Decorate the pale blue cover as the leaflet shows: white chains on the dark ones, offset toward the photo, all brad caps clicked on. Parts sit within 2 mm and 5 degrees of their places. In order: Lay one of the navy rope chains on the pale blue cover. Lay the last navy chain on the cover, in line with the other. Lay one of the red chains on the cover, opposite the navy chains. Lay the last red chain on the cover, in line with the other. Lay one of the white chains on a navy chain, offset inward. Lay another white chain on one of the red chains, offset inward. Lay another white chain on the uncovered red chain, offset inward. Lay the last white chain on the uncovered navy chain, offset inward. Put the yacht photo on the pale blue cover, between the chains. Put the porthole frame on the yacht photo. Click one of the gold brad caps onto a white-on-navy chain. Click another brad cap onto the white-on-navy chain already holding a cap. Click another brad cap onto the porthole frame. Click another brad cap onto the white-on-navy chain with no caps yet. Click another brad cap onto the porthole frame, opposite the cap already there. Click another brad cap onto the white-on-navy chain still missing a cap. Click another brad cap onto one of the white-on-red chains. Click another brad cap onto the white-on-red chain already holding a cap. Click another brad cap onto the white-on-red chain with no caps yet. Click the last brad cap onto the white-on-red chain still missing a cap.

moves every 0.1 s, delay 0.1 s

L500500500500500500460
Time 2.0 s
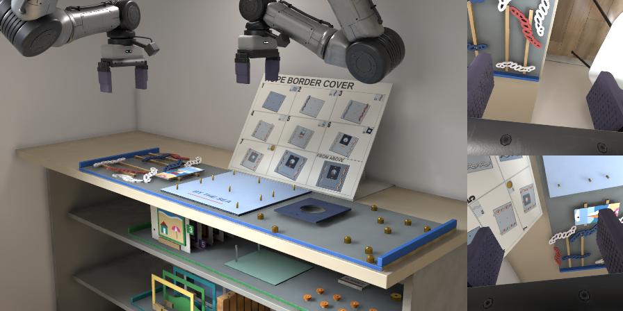C513 R513538624500600500428500430094e575519578 L429543624500600500428500430094e397501549

L500500496500500500460
L500501489500500500460
L499502473499501499500
L499504456498502498460
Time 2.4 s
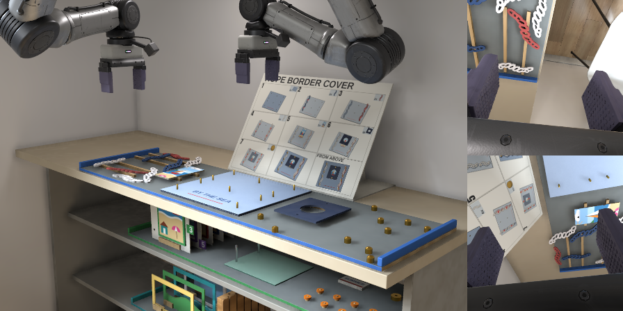C513 R513538624500600500428500430094e575519578 L429543621500600500428500430080e396502548

L498505443497503497461
L498506437497503497500
L498505436496502497500
L498505435496502497500
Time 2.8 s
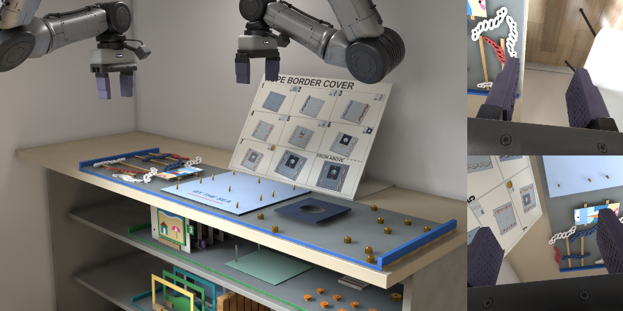C513 R513538624500600500428500430094e575519578 L428545598503600497426500433044e389507531

L498505436496503497500e483501447
L498506435497503497500e484497446
L498505436497503498500
L498505435496502497500
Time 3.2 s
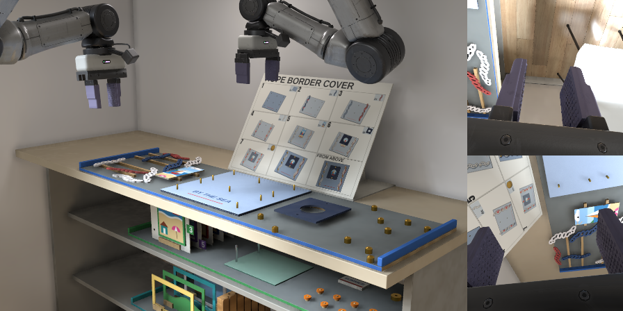C513 R513538624500600500428500430094e575519578 L427547572507599492423501436036e382508509

L498505435496502497500
L498505436496503497500
L498505436497503498500
L498505437497503498500
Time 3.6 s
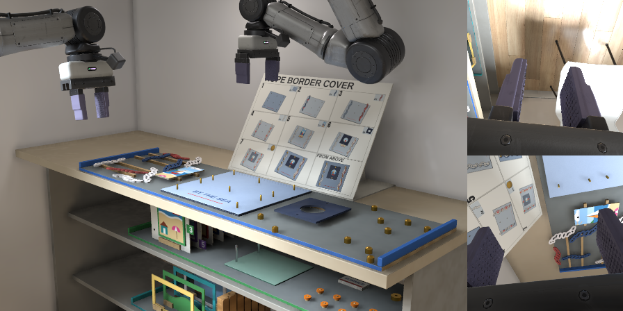C513 R513538624500600500428500430094e575519578 L426549545510599487421500439036e378504485

L498505436496502498500
L498505436496502497500
L498505437496503497500
L498504439497503498500
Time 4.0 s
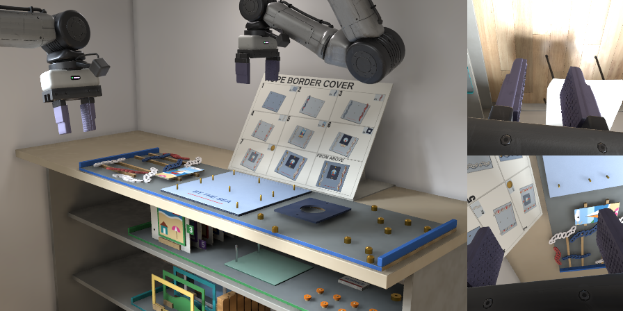C513 R513538624500600500428500430094e575519578 L425551519513598482419500441036e376493462

L499503451498502498500
L499502468498501499500
L499502484
hold
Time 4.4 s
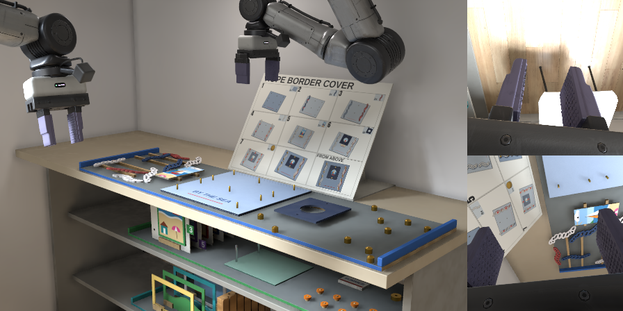C513 R513538624500600500428500430094e575519578 L424552501514597479417500444036e376479447

hold
hold
hold
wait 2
B501500496
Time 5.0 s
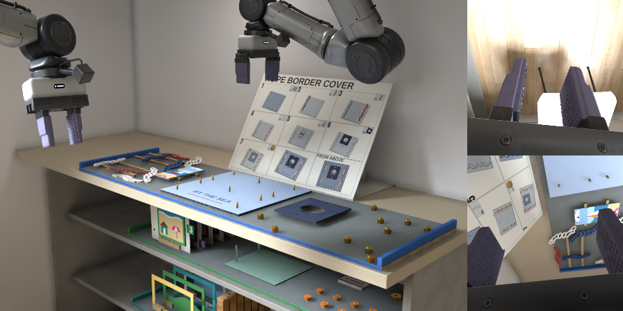C513 R513538624500600500428500430094e575519578 L424552501514597478417500444036e376478447

B501500490
B502500482
B504500475
B505500468
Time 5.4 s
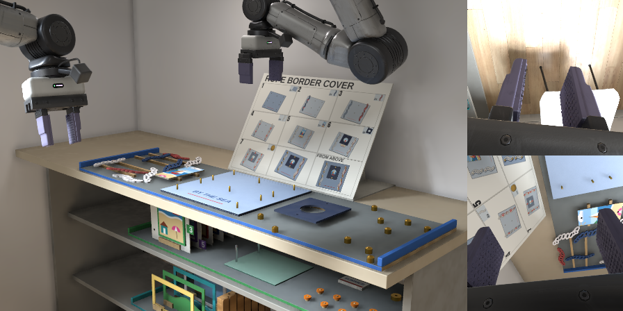C513 R517538624500600500425500434094e577519575 L422552504513597478415500448036e372478453

B506500462
B507501456
B508501449
B509501443
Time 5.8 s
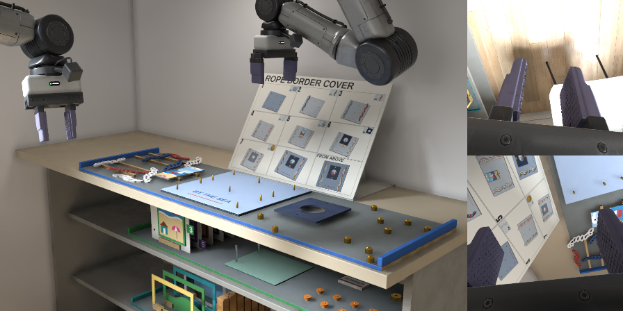C513 R526538622500600500418500443094e579519566 L417552515510597476409499458036e361478470

B510502438
B511503433
B512503428
B513504424
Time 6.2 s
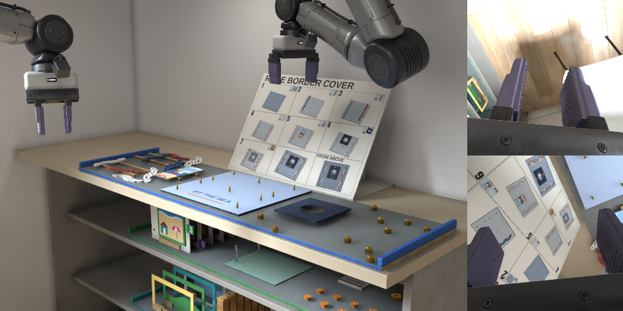C513 R537538618500600500410500457094e580519556 L412552530506597475404499474036e351478490

B514505421
B515506418
B515507414
B514509412
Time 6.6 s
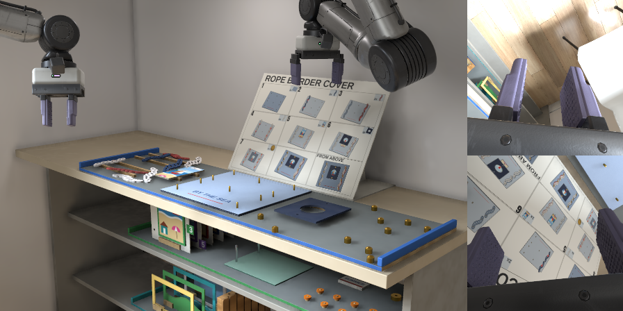C513 R551538607500600500402500482094e577519535 L408552555500597474400500499036e338478537

B514510411
B514511411
B514511411
B512512411
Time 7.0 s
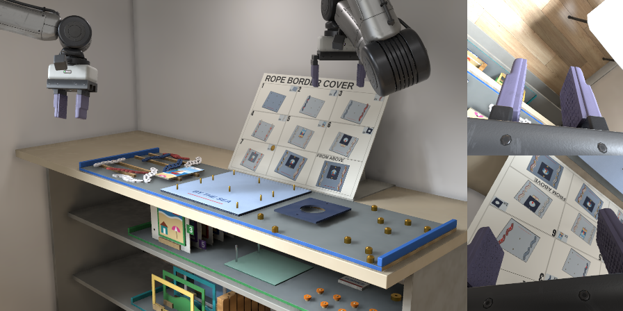C513 R560538595500600500400500504094e570519520 L408552576494597475402500522036e336478568

B511513411
B510513413
B509513415
B508513417
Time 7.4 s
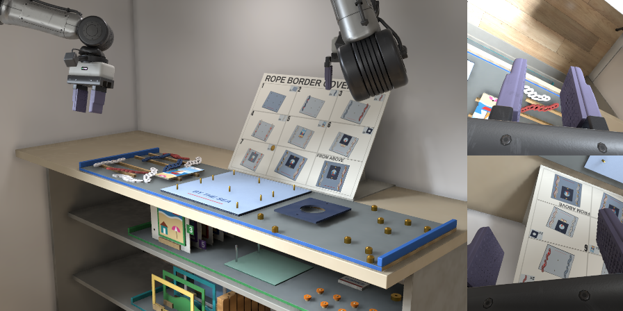C513 R564538578500600500404500529094e556519503 L413552597488597477411500545036e341478608

B507513421
B505512425
B504511429
B503510433
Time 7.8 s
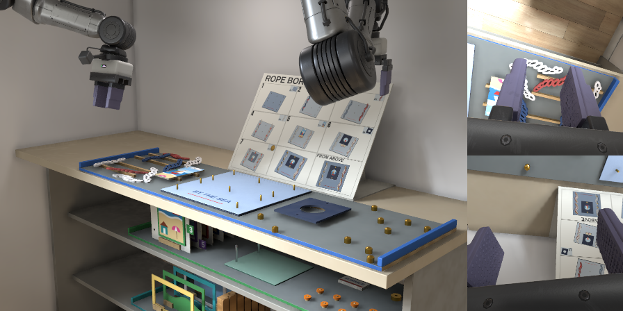C513 R564538561500600500413500550094e539519490 L421552613483597480423500564036e354478641

B502510439
B502509444
B502508450
B501506456
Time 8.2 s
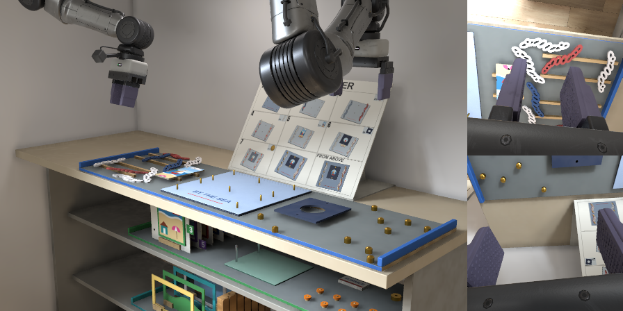C513 R561538548500600500423500564094e523519482 L428552623480597484435500576036e368478663

B500505463
B500504470
B500504476
B500503483
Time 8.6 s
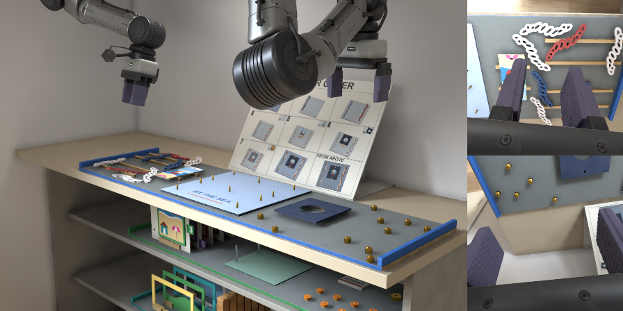C513 R558538540500600500430500571094e513519478 L434552628478597486443500582036e379478675

B500501491
hold
hold
hold
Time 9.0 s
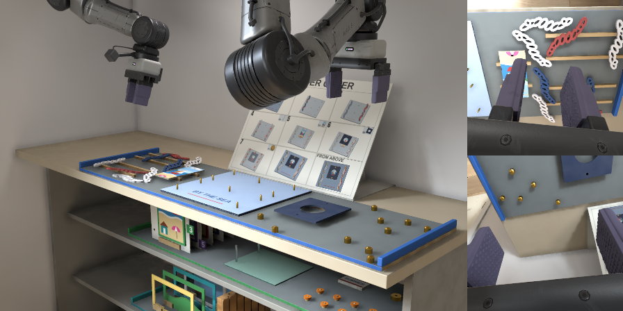C513 R557538538500600500432500573094e510519477 L435552629478597486445500584036e382478678

hold
hold
R495503498499499501460e503494491
R487507494497497503460e507487480
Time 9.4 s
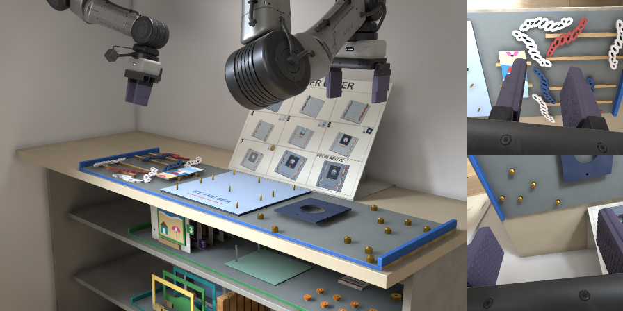C513 R557538538500600500432500573094e510519477 L435552629478597486445500584036e382478678

R473516487494495506460e511477466
R461523481492492508500e515470459
R453527477490491509500e517468462
R454526477490491509500e508477475
